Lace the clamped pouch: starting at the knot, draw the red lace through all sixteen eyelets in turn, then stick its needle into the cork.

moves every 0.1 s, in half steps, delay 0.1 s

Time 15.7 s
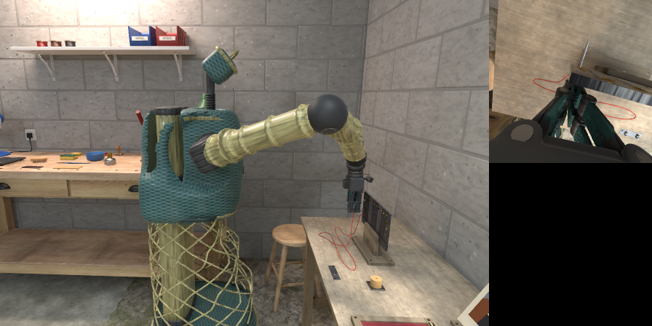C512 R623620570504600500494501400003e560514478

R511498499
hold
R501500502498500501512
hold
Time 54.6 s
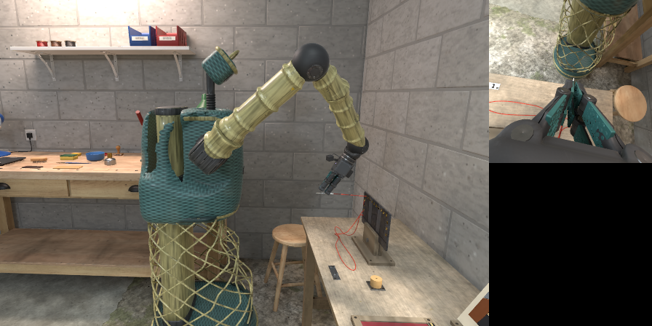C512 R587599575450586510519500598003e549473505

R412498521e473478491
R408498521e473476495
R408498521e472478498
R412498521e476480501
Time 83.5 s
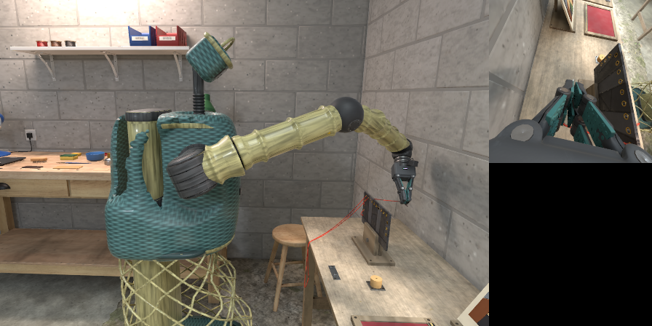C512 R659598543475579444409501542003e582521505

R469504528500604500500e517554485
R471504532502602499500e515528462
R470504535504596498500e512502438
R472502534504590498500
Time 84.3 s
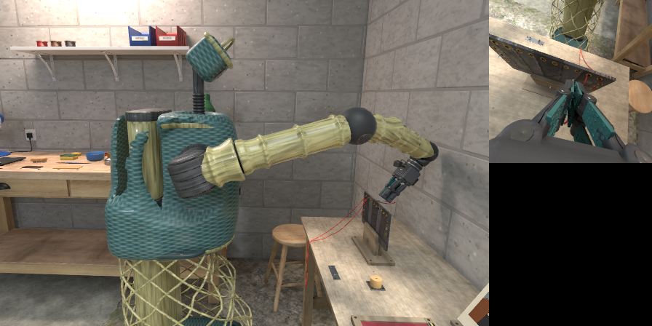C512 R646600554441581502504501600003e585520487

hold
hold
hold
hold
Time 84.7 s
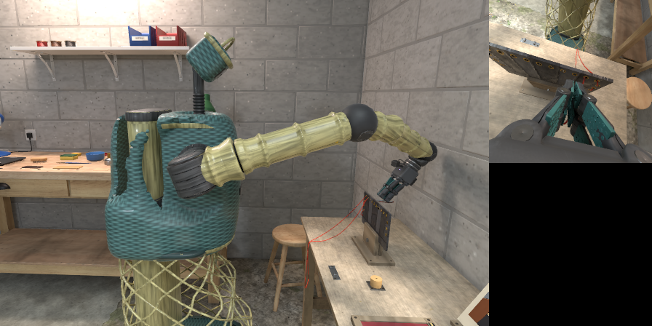C512 R646600554441581503506500600003e585520486

hold
hold
R496500502501500502500
R492502502
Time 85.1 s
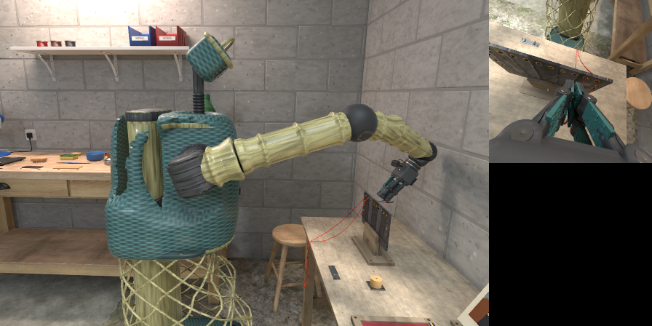C512 R646600554441581503506500600003e585520486

R489502501500500504500
R488500499499500507500
R489502501501500506500
R489502501501500511500
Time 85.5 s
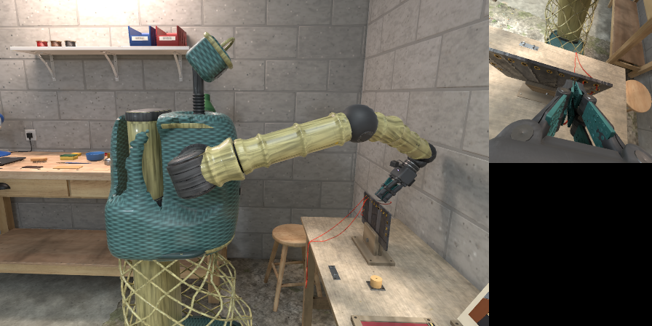C512 R643601554438578504506500600003e585521486

R487502502501500515500
R487504502500500518500
R489504501502500521500
R489502501502500523500
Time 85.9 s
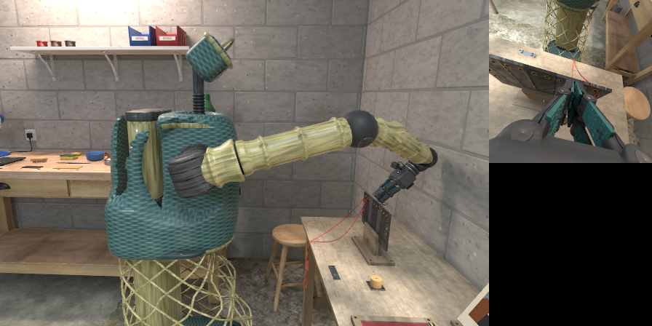C512 R641601554428569504506500600003e587527487

R489502501501500524500
R491502500502500517500
hold
hold
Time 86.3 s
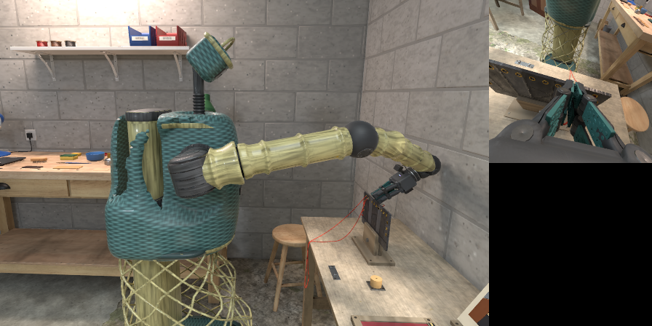C512 R639602554420560505506499600003e588533489

hold
R501500502497500499512
hold
R500498500500500500500
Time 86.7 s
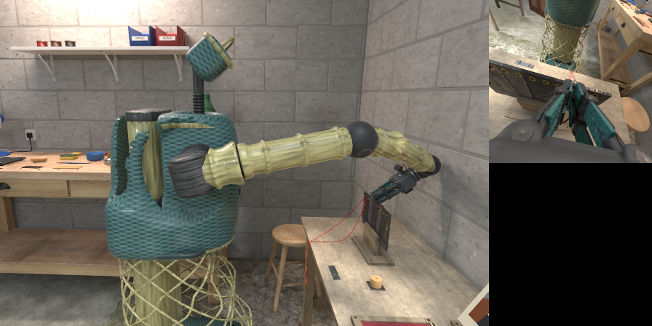C512 R639602554421561504506501600018e588533490

hold
hold
R507498501499500494500
R520498499500500487500
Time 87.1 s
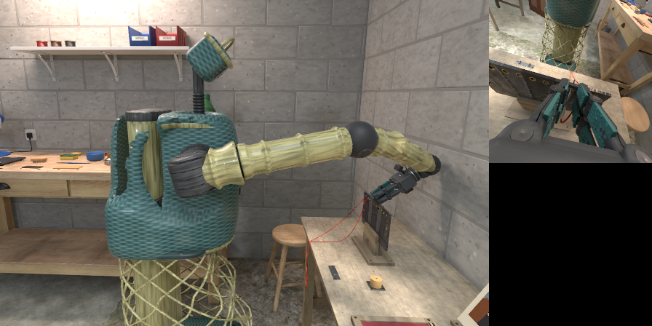C512 R640601554422562505506500600018e588533490

R533506499499500476500e496484502
R543520497496500464500e495474498
R541528498497500462500e493466495
R535530499498498463500e493468490
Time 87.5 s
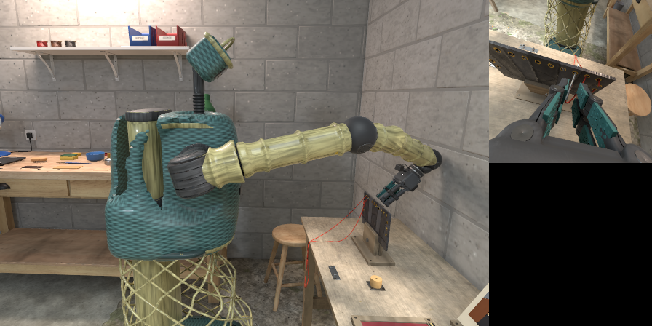C512 R648605554437578503506500600018e587528490

R519530498498498474500e495476489
R500528500498500487500
R496518500
hold
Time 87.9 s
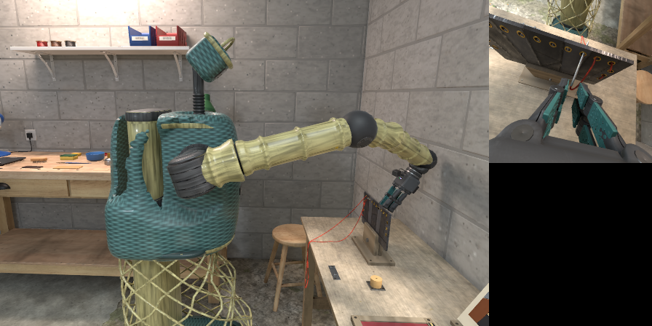C512 R650611554447585502505501600018e586525488

hold
R498500496502508499500
R496502493504514500500
R498500492
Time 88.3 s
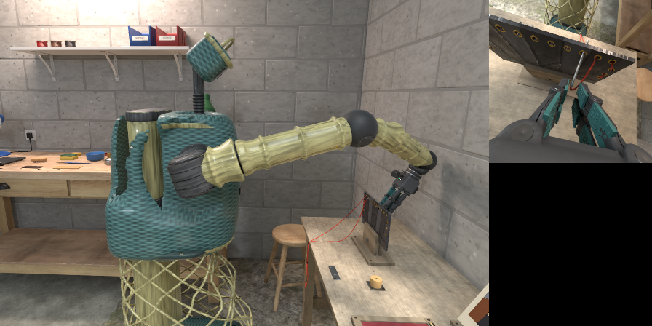C512 R650611553447585506511500599018e586524485

R499500498500502500482
hold
hold
hold
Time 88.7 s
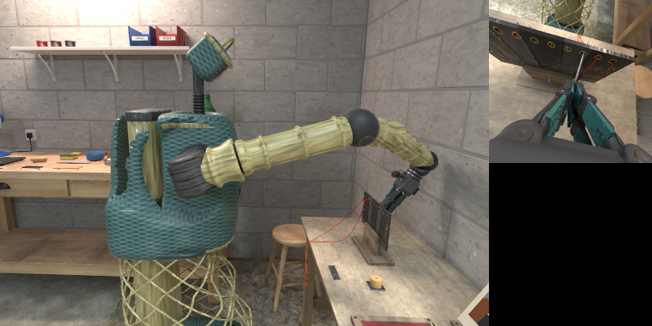C512 R650611553448585506512500599003e586524485

R500498500501500497500
R499488503498498483500
R496476502497496466500
R487466502495496458500
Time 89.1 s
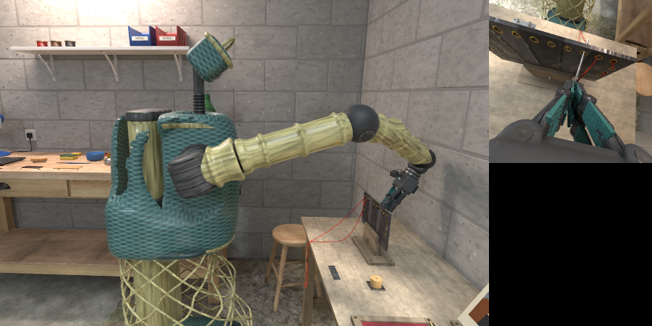C512 R650609553459591505510500600003e583515483

R479466503497496457500e458396474
R471474505497496462500
R467480505499496465500
R466484503498498474500
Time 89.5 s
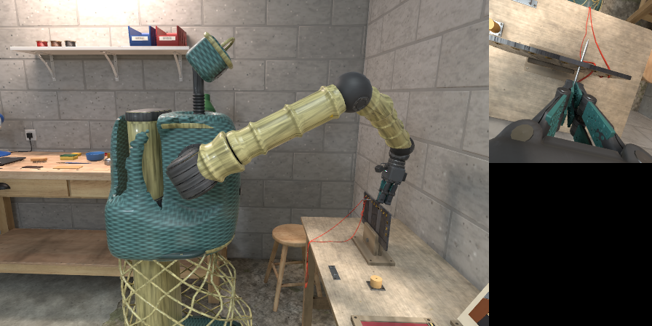C512 R644603554488599501507499600003e573493479

R472490502498498483500
R483498502500498491500
R492500502
hold
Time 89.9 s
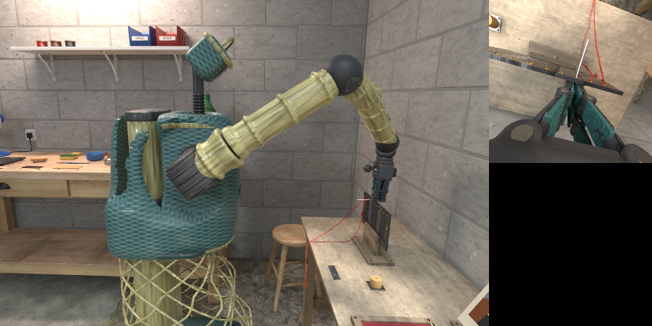C512 R640602554496600501506499600003e569486479

R498498501500500500512
hold
R500500500
hold
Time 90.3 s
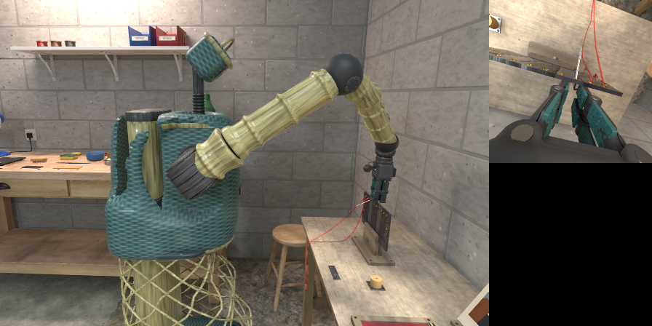C512 R640602554496600501506499600018e568485479

R500496500
R504476500
R504458500
R483456502499500503500e488482488
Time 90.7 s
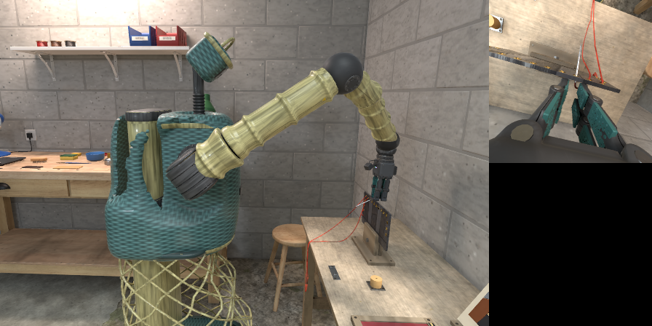C512 R641597554496600501506499600018e567483478

R456466501499500507500
R428482502500500509500
R416496505500500509500
R436518505500500509500
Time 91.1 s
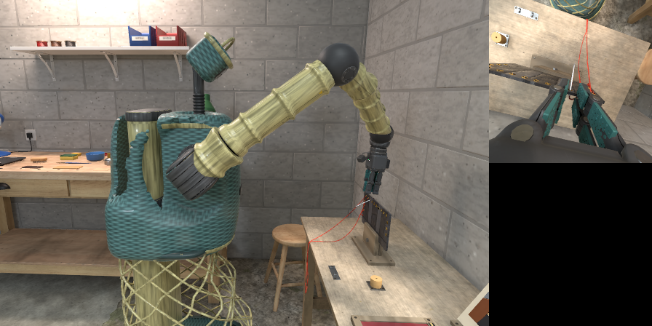C512 R627593555491600501506500600018e562477475

R472536502e511514495
R498546501
R509538500
R504520500
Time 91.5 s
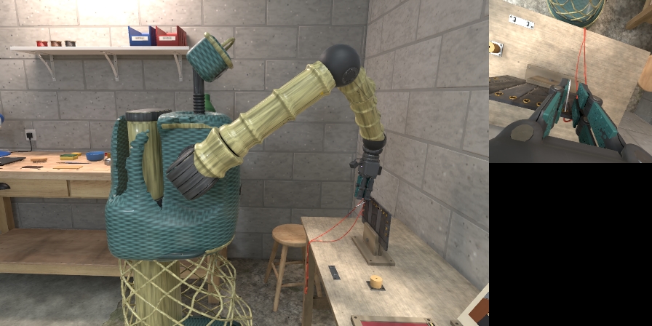C512 R624601555488599501506500600018e565481476

hold
hold
hold
hold
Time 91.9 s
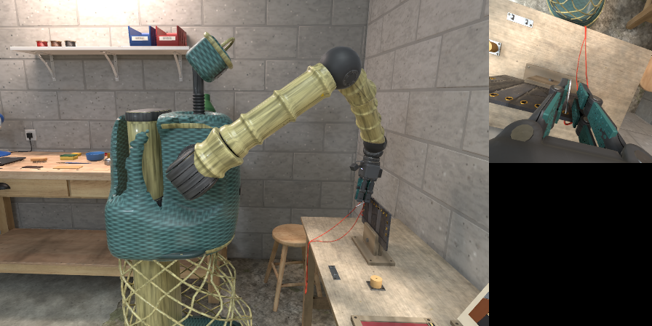C512 R624602555488599501506500600018e565481476

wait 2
R503500501501500502490
R505500502
R507500501
R504500500500500500494
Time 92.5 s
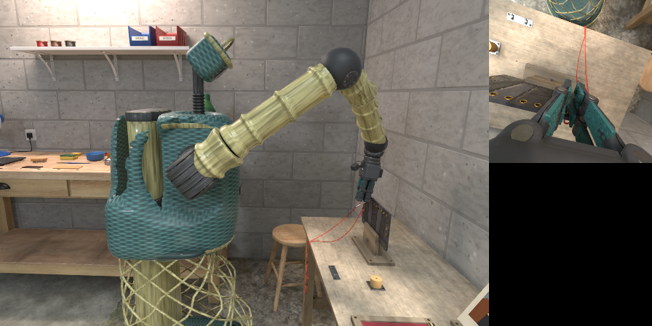C512 R625602555488599501506499600006e566482476

hold
hold
hold
R498500501498500501500
